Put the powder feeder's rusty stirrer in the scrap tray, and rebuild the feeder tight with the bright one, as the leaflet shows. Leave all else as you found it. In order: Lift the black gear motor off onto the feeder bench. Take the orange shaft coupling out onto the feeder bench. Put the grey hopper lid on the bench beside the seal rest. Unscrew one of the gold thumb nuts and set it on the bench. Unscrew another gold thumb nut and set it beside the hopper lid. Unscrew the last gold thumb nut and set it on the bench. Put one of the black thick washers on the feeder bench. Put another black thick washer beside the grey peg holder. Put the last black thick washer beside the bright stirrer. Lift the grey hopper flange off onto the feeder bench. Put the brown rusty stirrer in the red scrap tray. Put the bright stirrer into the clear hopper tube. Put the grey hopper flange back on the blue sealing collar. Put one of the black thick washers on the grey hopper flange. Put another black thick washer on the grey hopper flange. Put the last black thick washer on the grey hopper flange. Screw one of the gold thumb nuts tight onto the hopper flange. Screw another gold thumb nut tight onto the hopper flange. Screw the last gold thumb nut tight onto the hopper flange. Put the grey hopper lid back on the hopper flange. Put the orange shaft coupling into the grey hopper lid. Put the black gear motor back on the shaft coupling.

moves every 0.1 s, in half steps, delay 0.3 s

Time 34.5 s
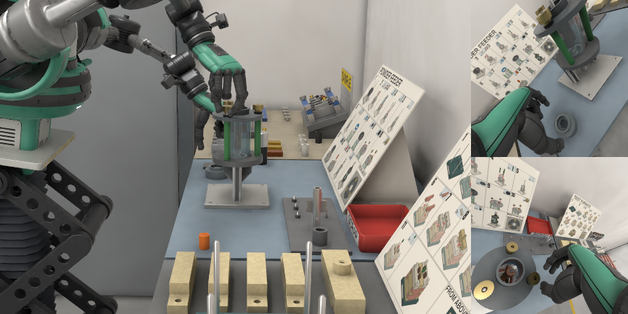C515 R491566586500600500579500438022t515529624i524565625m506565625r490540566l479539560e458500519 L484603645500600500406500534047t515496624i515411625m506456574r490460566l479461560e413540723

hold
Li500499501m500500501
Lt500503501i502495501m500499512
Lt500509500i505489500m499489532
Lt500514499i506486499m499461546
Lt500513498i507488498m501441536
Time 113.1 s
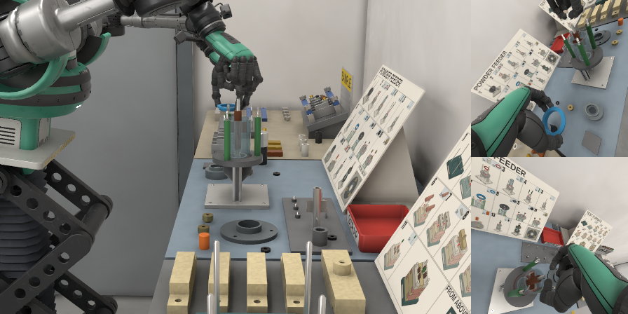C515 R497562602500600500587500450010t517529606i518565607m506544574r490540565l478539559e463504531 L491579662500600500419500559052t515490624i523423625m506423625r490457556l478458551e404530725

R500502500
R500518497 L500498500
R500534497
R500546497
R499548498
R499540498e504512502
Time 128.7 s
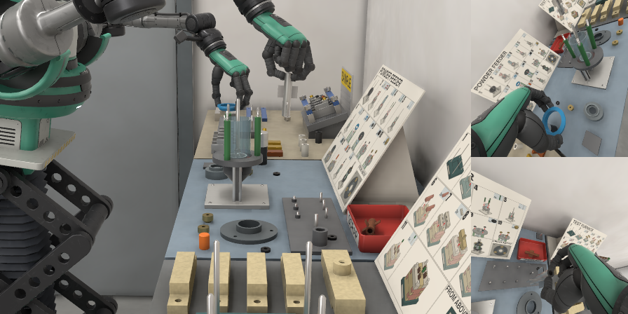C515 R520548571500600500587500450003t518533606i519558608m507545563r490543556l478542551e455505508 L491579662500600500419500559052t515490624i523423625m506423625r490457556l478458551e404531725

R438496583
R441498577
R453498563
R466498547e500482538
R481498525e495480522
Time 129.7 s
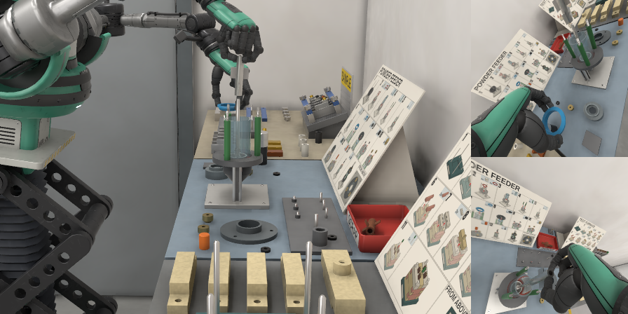C515 R498545601500600500587500450003t518533606i519558608m507545563r490543556l478542551e459496529 L491579662500600500419500559052t515490624i523423625m506423625r490457556l478458551e404530725

R496502501499500496500
R493508501498500491500
R493512501498500491500
R497512500
hold
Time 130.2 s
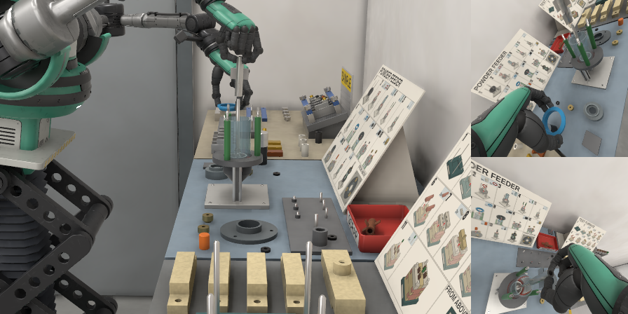C515 R497546601502600499587498450003t518533606i519558608m507545563r490543556l478542551e459496529 L491579662500600500419500559052t515490624i523423625m506423625r490457556l478458551e404531725

R500502500
hold
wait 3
R499498498
hold
hold
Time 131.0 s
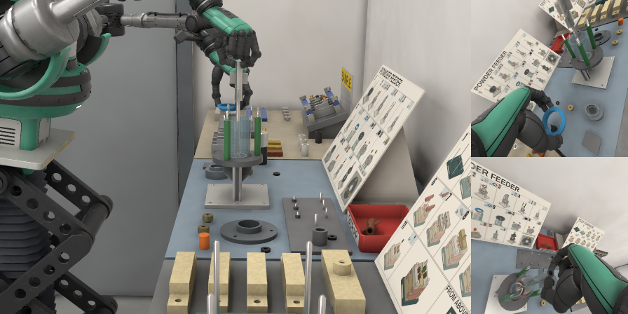C515 R497548601505600499587495450003t518533606i519558608m507545563r490543556l478542551e459497530 L491579662500600500419500559052t515490624i523423625m506423625r490457556l478458551e404531725

hold
R497518500
R497538500
R500556500
R500562500
R500568500e511522504
R499568498e509518508
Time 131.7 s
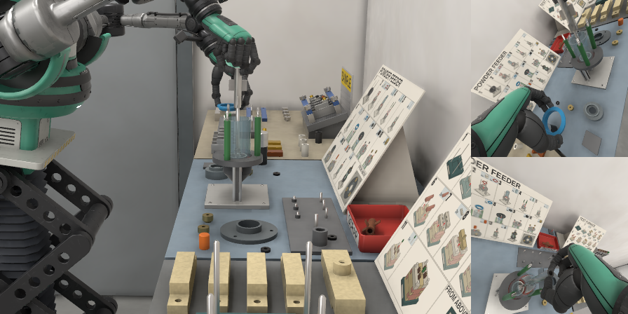C515 R497553601505600499587495450003t518533606i519558608m507545563r490543556l478542551e460498529 L491579662500600500419500559052t515490624i523423625m506423625r490457556l478458551e404531725

R499562498e510522510
R497554500
R498540501
R500524500
R499510498
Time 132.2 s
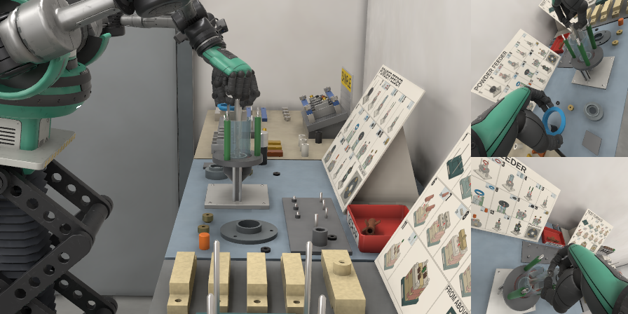C515 R497570601505600499587495450003t518533606i519558608m507545563r490543556l478542551e463504531 L491579662500600500419500559052t515490624i523423625m506423625r490457556l478458551e404531725

hold
hold
hold
R500500500t500503499i501495498
Rt500501499i500498499
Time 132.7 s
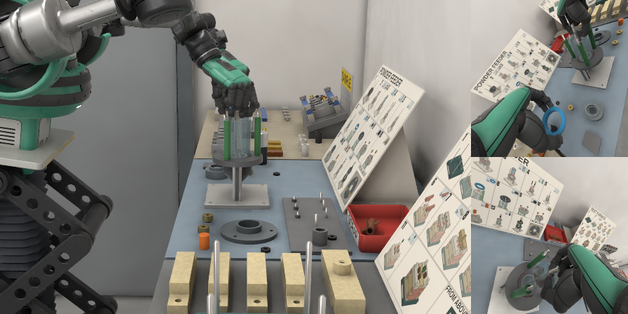C515 R497575601505600499587495450003t518533606i519558608m507545563r490543556l478542551e464507531 L491579662500600500419500559052t515490624i523423625m506423625r490457556l478458551e404531725

Rt500499500i500501500
Rt500498500
Rt500497500i500502500
Rt500497500i500502500
Rt500495501i499507500m500500502r500499501l500499501
Rt500497500i499505499m500499506r500499502l500500503
Rt500499500r500498506l500499503
Rm500500506r500499504l501498506
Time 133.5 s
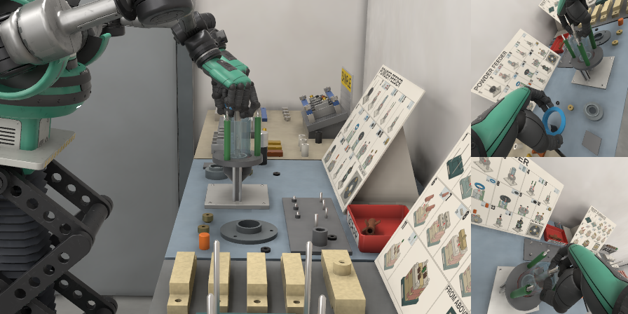C515 R497575601505600499587496450008t518530606i518561608m507545563r490543556l478542551e464507531 L491579662500600500419500559052t515490624i523423625m506423625r490457556l478458551e404531725

R500496500m500500506r500498506
R500478500r500499505l500500503
R500456500r500499503l500500502 L500496497
R500436500r500500502 L500482487
R502428499e485466494 L502464470
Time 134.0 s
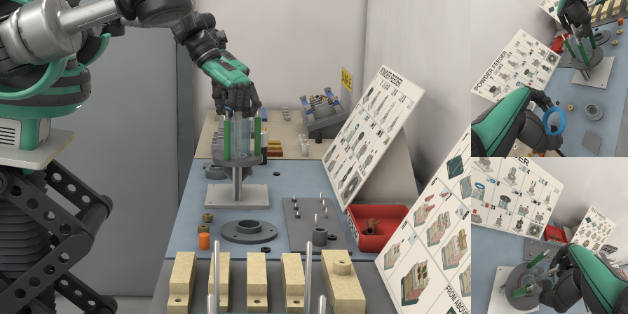C515 R497575601505600499587496451012t518528606i518566607m507544571r490541562l479539557e464507531 L491579662500600500419500559052t515490624i523423625m506423625r490457556l478458551e404531725

R503428488500496500500 L504446451
R503436472500490500500 L508432433
R508466440498480501500 L508432414
R513494410500470503500 L510440403
R517510392500464503500e452524369 L511456394e580446462
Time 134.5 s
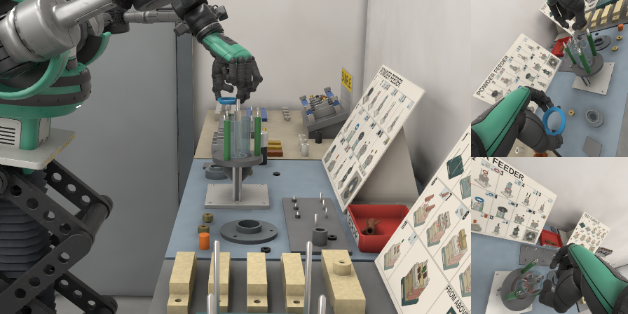C515 R497560600505600499587495451012t518528606i518566607m507544574r490540566l478539559e461501529 L491572657500600500419500559052t515490624i523423625m506423625r490457556l478458551e408528725

R514514389501462502500e438532370 L511466389499500498500e582446453
R513520398501460502500e431540381 L511478389e580448444
R511530407501462502500 L511484389e579450435
R511544420500462500500 L511488392
R509558431500462500500 L510492397
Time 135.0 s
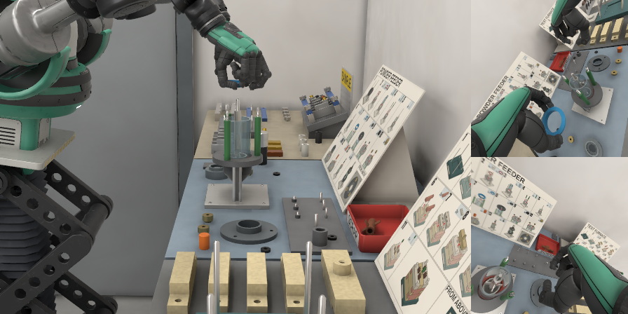C515 R500557578503600499597497475012t518528606i518566607m507544574r490540566l478539559e451504502 L494559632500600501419499559052t515490624i523423625m506423625r490457556l478458551e428515716

R508576445498462501500 L507510423
R505588458498462501500 L504528451
R502598468500462500500e466542473 L503546478
R502604473501462502500e475536481 L501554494
R503604475501464502500e483532488 L498554501e506514501
